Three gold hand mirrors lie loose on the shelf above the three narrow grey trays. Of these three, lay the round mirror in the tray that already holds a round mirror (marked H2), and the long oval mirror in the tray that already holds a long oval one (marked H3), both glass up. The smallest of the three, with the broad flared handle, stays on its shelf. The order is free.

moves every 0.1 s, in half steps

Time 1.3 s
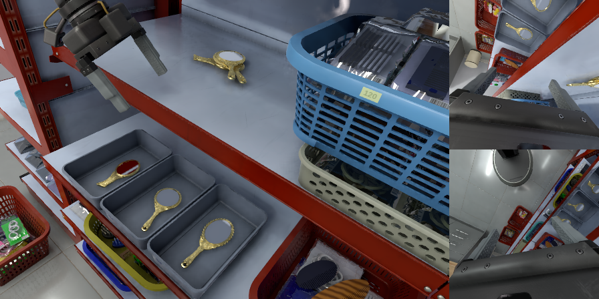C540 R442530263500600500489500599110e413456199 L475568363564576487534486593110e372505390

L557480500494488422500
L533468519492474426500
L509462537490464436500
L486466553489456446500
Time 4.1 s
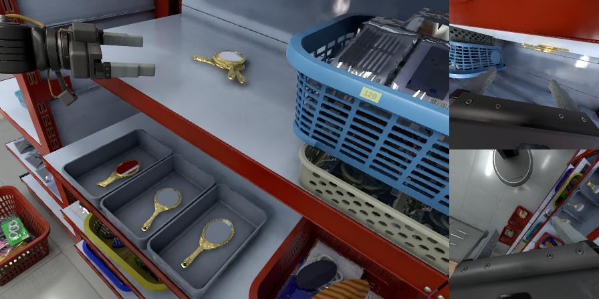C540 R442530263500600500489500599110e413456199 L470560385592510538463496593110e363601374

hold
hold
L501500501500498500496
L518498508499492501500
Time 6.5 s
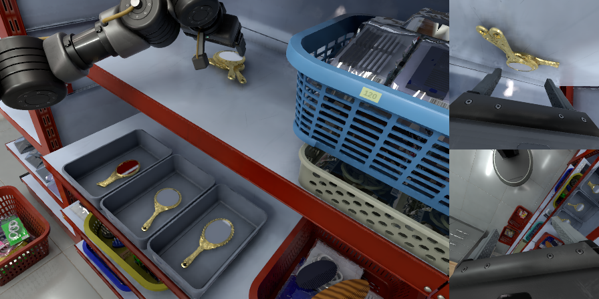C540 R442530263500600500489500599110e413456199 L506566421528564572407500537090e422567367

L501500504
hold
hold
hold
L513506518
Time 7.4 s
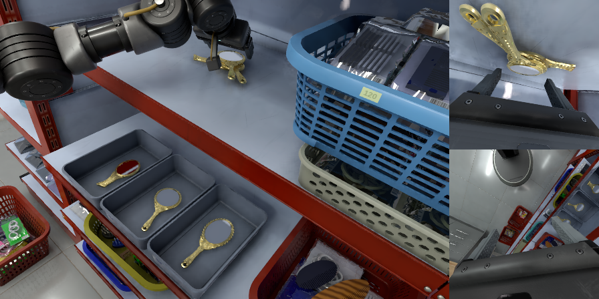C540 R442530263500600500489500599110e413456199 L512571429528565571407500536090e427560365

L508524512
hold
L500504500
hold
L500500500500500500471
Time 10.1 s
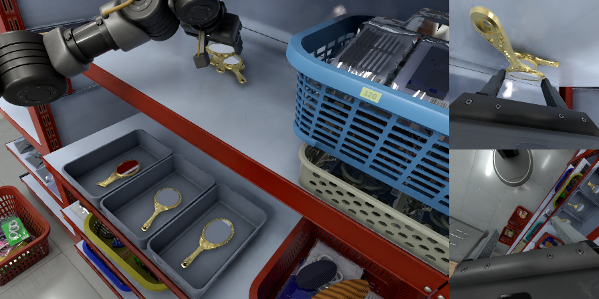C540 R442530263500600500489500599110e413456199 L506567421528564571407500536074e423565368

Le501476507
Le503478506
Le503474506
Le503474506
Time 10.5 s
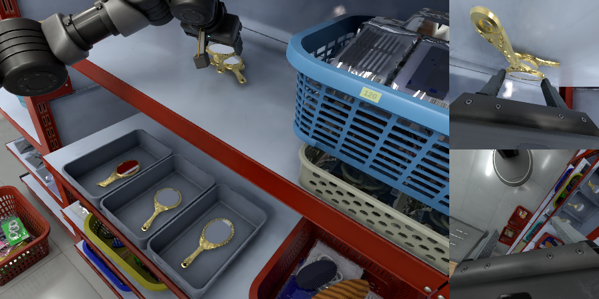C540 R442530263500600500489500599110e413456199 L506566421528564571407500536074e423560369

L500498500e504470507
Le505466506
Le505460506
Le504460504
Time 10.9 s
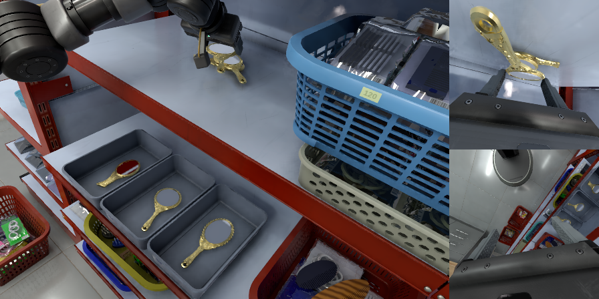C540 R442530263500600500489500599110e413457199 L506566422528564571407500536074e424554370

Le504460504
Le504458504
Le504460504
Le503456500
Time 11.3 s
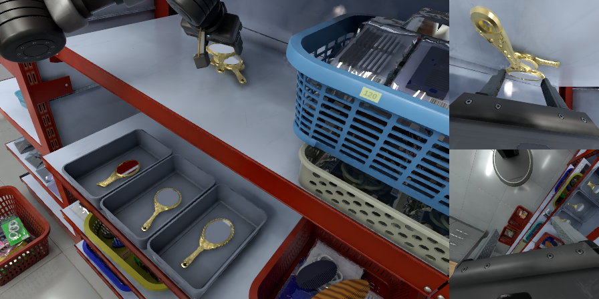C540 R442530263500600500489500599110e413456199 L506566422528564571407500536074e424546371

Le504458502
Le501460499
Le503460497
Le506460497
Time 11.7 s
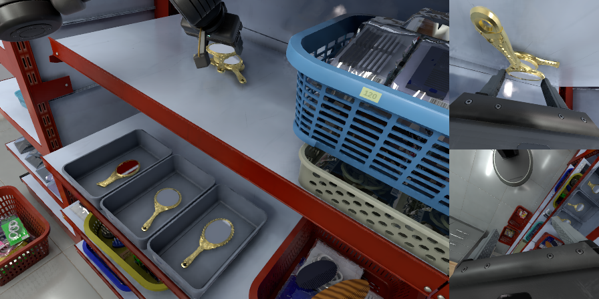C540 R442530263500600500489500599110e413456199 L506566421528564571407500536074e425537371

L499498499e504462496
L499498487500506500500e496476504
L500496465500516500500e485496516
L500492438501528499500e470508530
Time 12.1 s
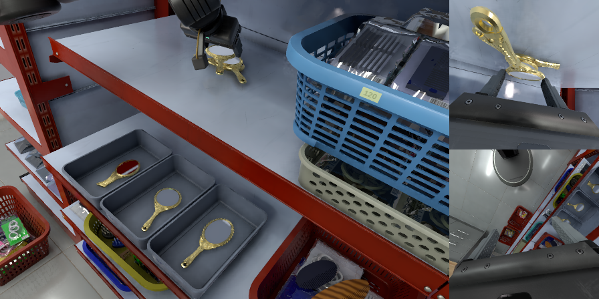C540 R443530265500600499489501599110e413456199 L507568421531565570409500540074e423533372

L494486416501534499500e466512531
L485484484501500499500
hold
hold
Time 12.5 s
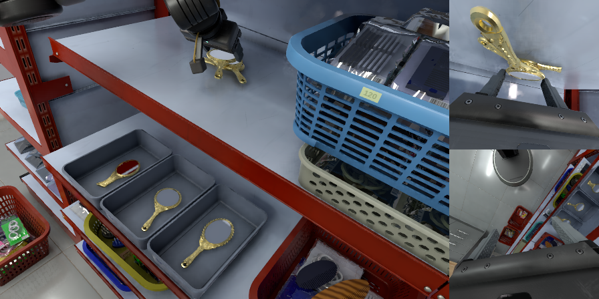C540 R444531265499600499489501599110e413456199 L507569420532565569410499543074e422534373

R487494485
hold
L489486488501500499500
L493490493
L496494496
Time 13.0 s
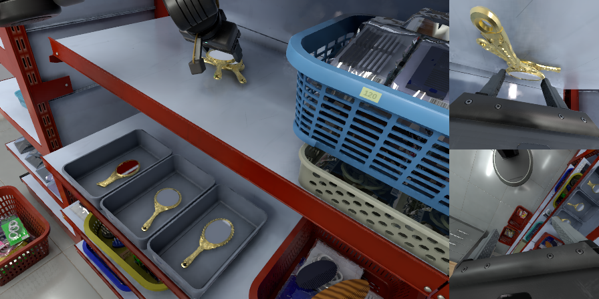C540 R443530264499600500489500599110e413456199 L507570420532565569409499542074e422534373

L503498500
R493498493
L497498500
L499498499
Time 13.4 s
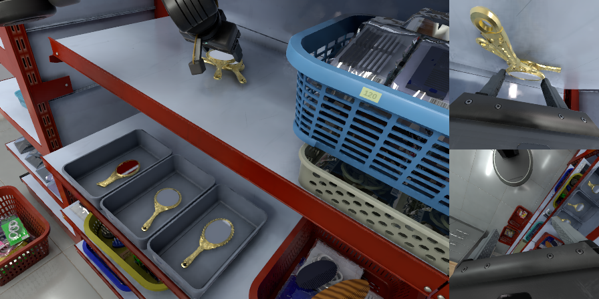C540 R442530263500600500489500599110e413456199 L507570420532564569410499543074e422535373

hold
L499498499
Le500514500
Le500530500
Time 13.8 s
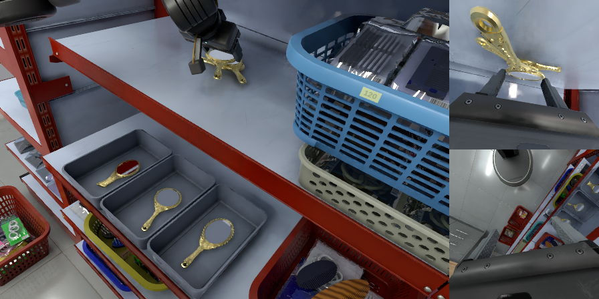C540 R442530263500600500489500599110e413456199 L507569420533564569410500543074e422535373

L499500499e500542503
L500498500e499542499
L500498500e500542500
Le500546500
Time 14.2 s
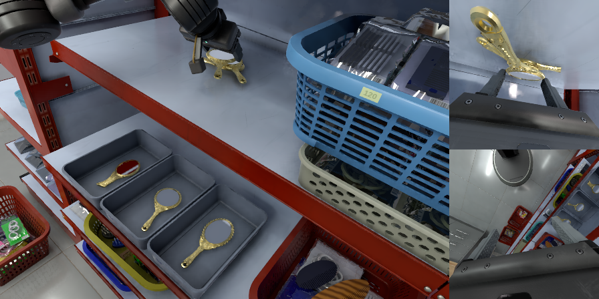C540 R442530263500600500489500599110e413456199 L507570420532565569410500543074e422544373

Le499546496
Le499546496
Le499546493
Le498546491
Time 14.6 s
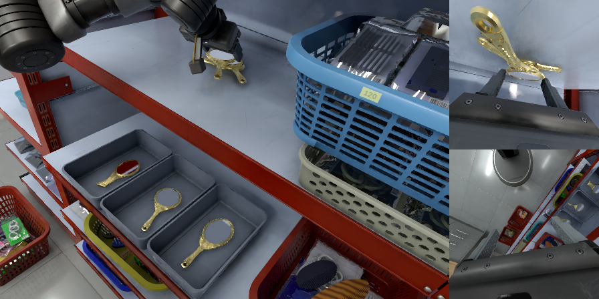C540 R442530263500600500489500599110e413456199 L507569420532565569410500543074e422553372

Le498542491
Le498532491
hold
hold
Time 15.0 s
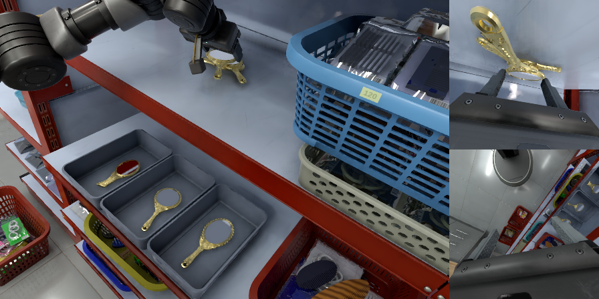C540 R442530263500600500489500599110e413456199 L507570420532565569410499543074e422559370

L500496497501502499500
L501496483504508496500
L505494466507518493500
L507492448510526491500
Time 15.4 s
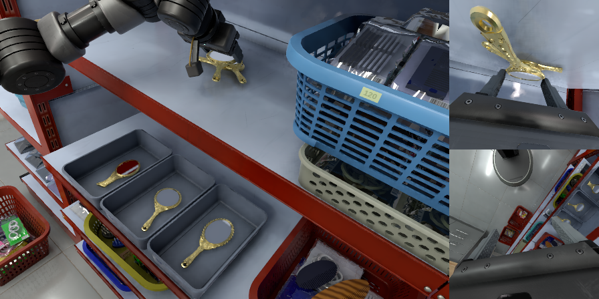C540 R442530263500600500489500599110e413456199 L507569417538562569412500548074e420562371

L506486438511530488500
L506486430512534486500
L508486428512536486500
L509488430513536488500
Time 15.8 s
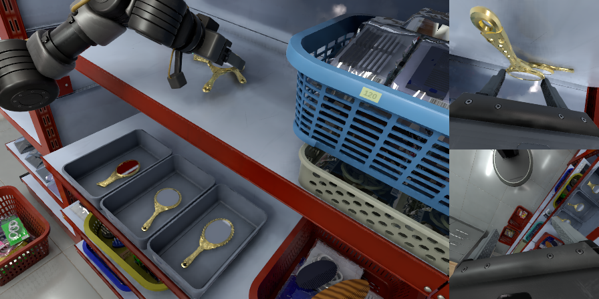C540 R442530263500600500489500599110e413456199 L509566403558552563426503567074e415572371

L508488431513534488500
L505490428513534488500
L499490425512536486500
L487494423509538489500e454518520
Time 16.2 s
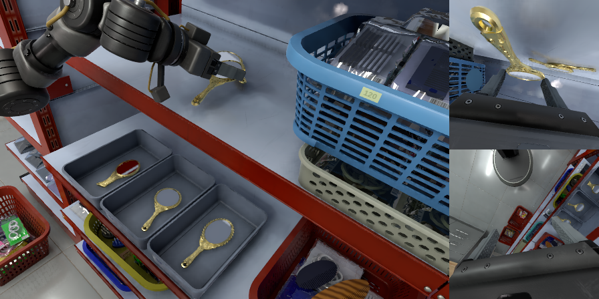C540 R442530263500600500489500599110e413456199 L510564389576541551444501583074e408577374

L473500419506538492500e454518518
L456508416504540496500e452516519
L445514412503540497500e447514521
L432518413501540501500
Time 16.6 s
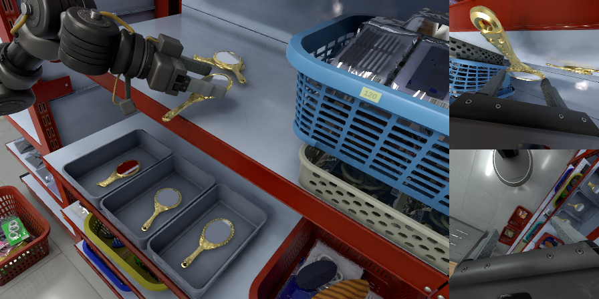C540 R442530263500600500489500599110e413456199 L502566372589536530468500595074e398581378

L425522414500540503500
L421532415498538507500
L423546418498536510500
L436570439498528515500
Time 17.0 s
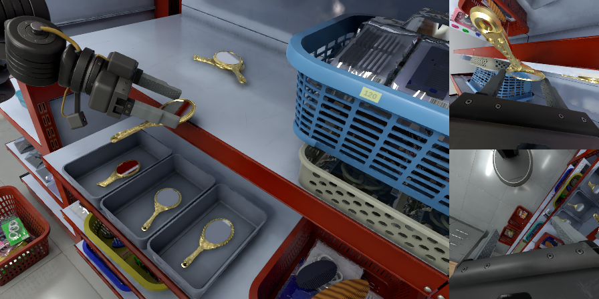C540 R442530263500600500489500599110e413456199 L486572355592539506494499600074e384581383

L452594462498518521500
L475612490497506524500
L492618515499494525500
L502618536497482524500
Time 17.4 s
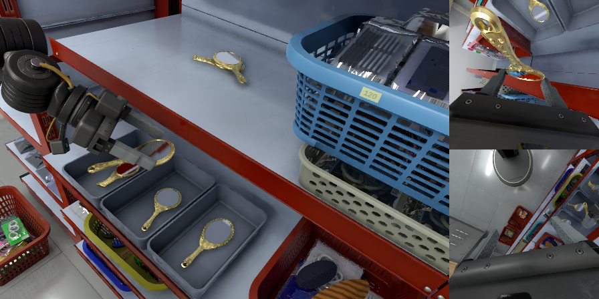C540 R442530263500600500489500599110e413456199 L480593352585553500500501600074e377587382

L507608550498472521500
L510596556498466515500e503544468
L513580562498464513500e506542468
L512570564498462510500e507536469
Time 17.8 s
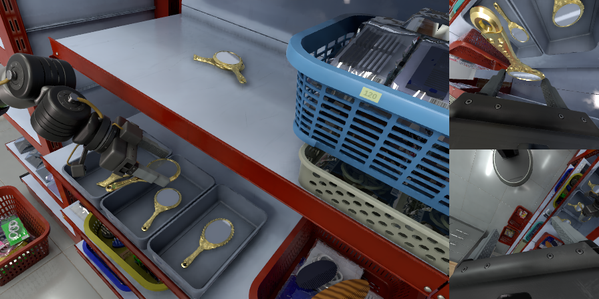C540 R442530263500600500489500599110e413456199 L482613363576563515479501598074e377596376

L512564567497460508500e508530474
L514564566498460507500e510526475
L514562566498460507500e511520479
L511560566498460507500e515512484
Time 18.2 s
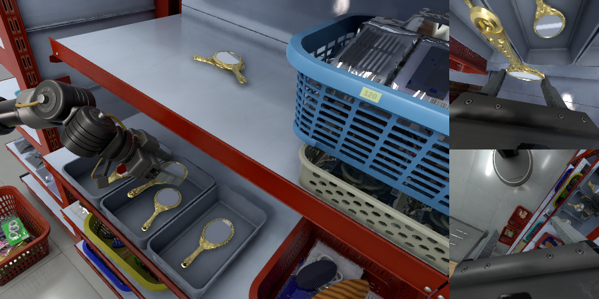C540 R442530263500600500489500599110e413456199 L485626376566567533454501589074e378601371

L510562561497460506500e518506490
L509568549498468504500
L508574536500478503500
L503574519501488501500
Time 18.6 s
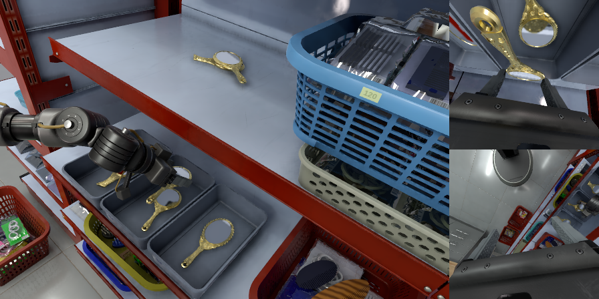C540 R442530263500600500489500599110e413456199 L487641386554571546435500576074e381601369

L500568508
L499556501
L500542500
L501532499
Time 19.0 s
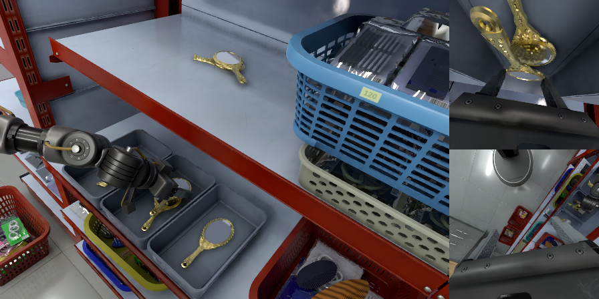C540 R442530263500600500489500599110e413456199 L487653387553570547434500575074e382602369

L501524499
L500512500
hold
hold
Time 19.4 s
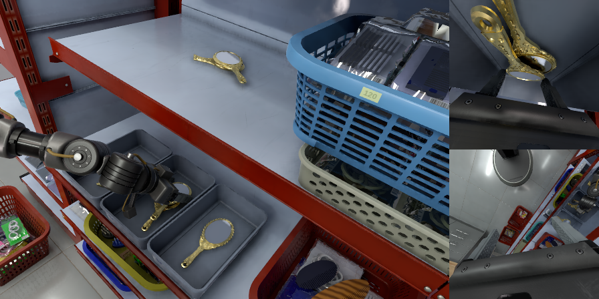C540 R442530263500600500489500599110e413456199 L487657387553570547434500575074e382603368

L499498499500500500512
hold
hold
L500500500
L499496499
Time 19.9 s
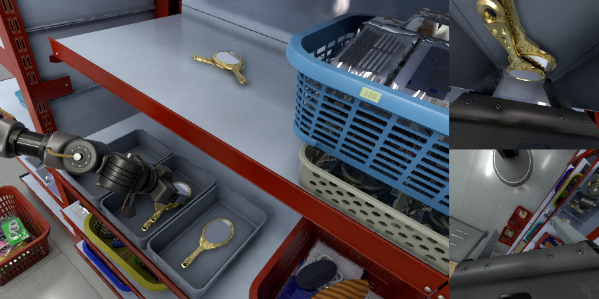C540 R442530263500600500489500599110e413456199 L487656387553570547434500575086e382603368

L495474494
L486450488e485492513
L477428480e478494512
L472418469500502500500e477506502
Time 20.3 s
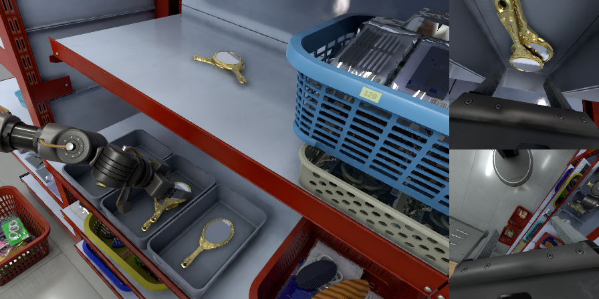C540 R442530263500600500489500599110e413456199 L484648385553570547434500575086e379602370

L477420454500514497500e476512495
L487428441503526494503
L498440435503534492500
L506448435503538492504
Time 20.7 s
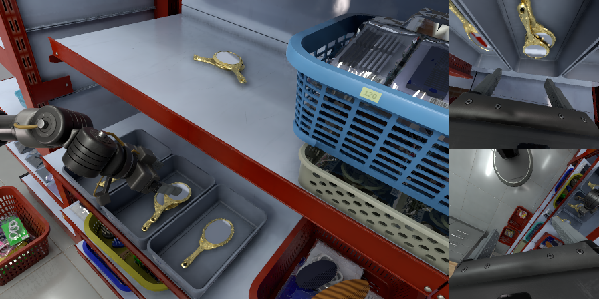C540 R442530263500600500489500599110e413456199 L481633374562567540446501584089e375603370

L508450434503538492500
L509450435503538492500
L508448434502538490500
L505440437503538489500
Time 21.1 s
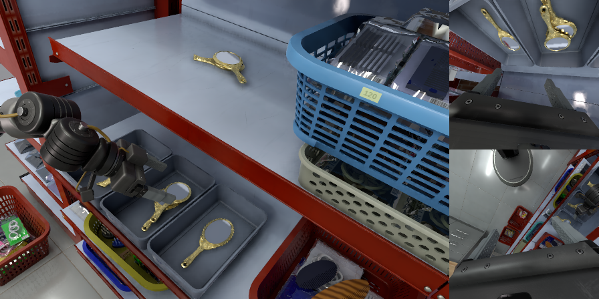C540 R442530263500600500489500599110e413456199 L483623361575562523470501595090e373601371

L503426441504538486503
L500412443504536483500e500460533
L497396452501532480500e500452538
L493386460500528479500e498450537
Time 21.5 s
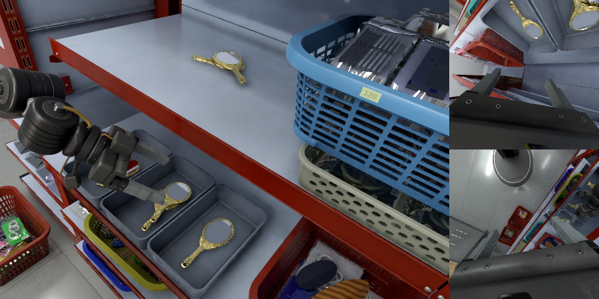C540 R442530263500600500489500599110e413456199 L482606350585553505494501600093e373594377

L493378471501524477500
L495378483501518477500
L508382500500508479500
L526390520498496480500
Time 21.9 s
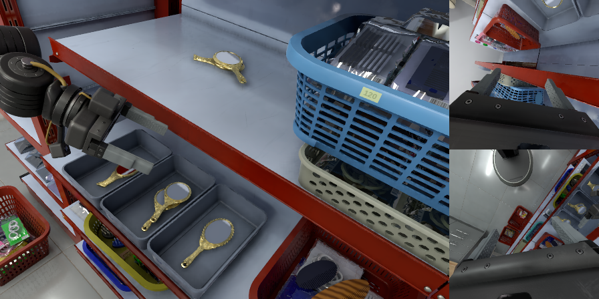C540 R442530263500600500489500599110e413456199 L482582346592540494507500600093e374584384

L550416546499482484500
L567446568500470492500
L575470580502462496500
L574480582500460497500
